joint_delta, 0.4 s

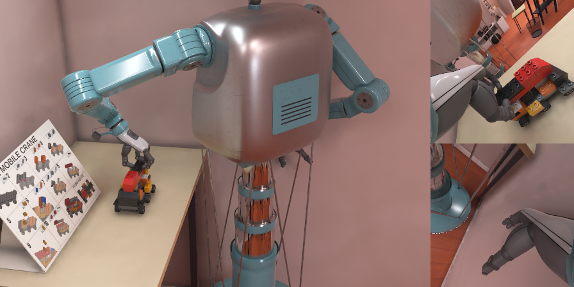R joints -50 14 -4 122 -2 -52 -10, 93 -275 -12, -28 -30 -91, 87 33 -38, 96, tips 15 -12 123, 21 106 124, 4 106 125. L joints 50 70 -88 106 -77 67 68, 233 315 97, 0 1 -100, 73 69 0, 16, tips 18 -25 107, 18 -67 108, 6 -45 63. Torso joints 436. Base. Camera -1194 1030 982, 72 -52 -45, -59 -81 -1

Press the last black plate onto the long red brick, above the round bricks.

Rt500500500i500500500 L500500500500500500500506t500505500i500497500m500500500 B500500500
